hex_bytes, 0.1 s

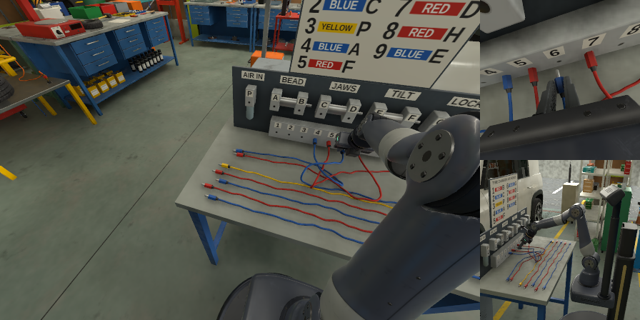R 396 470 503, 17 82 54, 96 -1 -29, 16. Base. Camera 531, 0 73 69, 100 0 0

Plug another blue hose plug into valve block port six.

7FA800812800800800FFF800800800
